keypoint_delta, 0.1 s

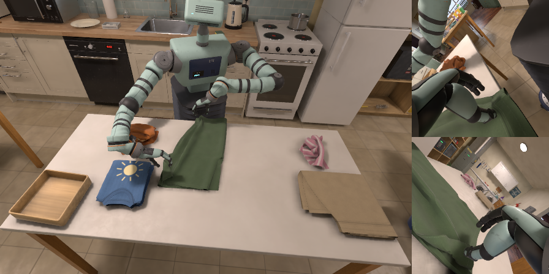R -161 708 562, 36 93 -2, 93 -36 -5, 43, tips 13 12 105, 18 67 105, 3 67 105. L -8 720 931, 0 100 0, 100 0 4, 40, tips 13 -13 105, 18 -66 105, 3 -66 105. Base. Camera 1610, 2 70 72, 100 -2 0

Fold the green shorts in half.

R500486503482501503485509500t500500500i500500500m500500500 L507487495496501506506501495t500501500i500500500m500499500 B500500500
